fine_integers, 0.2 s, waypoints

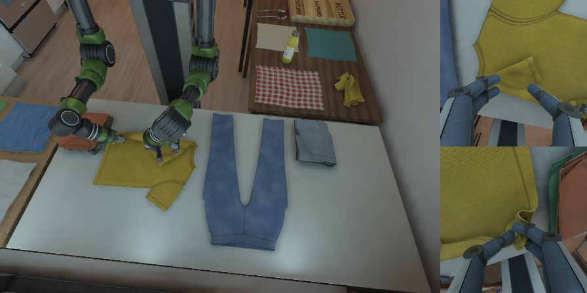R 396 -123 46, -46 -1 -89, -25 -96 14, 0, tips 0 -5 142, 12 6 145, -12 8 145. L 458 103 102, -18 0 -98, 18 -98 -3, 45, tips 0 32 146, 12 -31 147, -12 -31 147. Base. Camera 826 329 838, -48 -2 -88, -11 99 3
39643,-12302,4552,29493,-4331,-7109,0,0,-509,14181,1152,631,14457,-1151,764,14489,45764,10285,10246,-30984,-2907,2800,4541,0,3194,14578,1152,-3056,14678,-1152,-3059,14686,0,0,0

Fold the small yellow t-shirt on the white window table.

39774,-12224,4451,29202,-4554,-7897,0,0,268,13800,1152,-55,14150,-1152,-132,14090,45758,10301,10248,-30983,-2907,2802,4555,0,3202,14573,1152,-3067,14672,-1151,-3071,14680,-41,-1,0
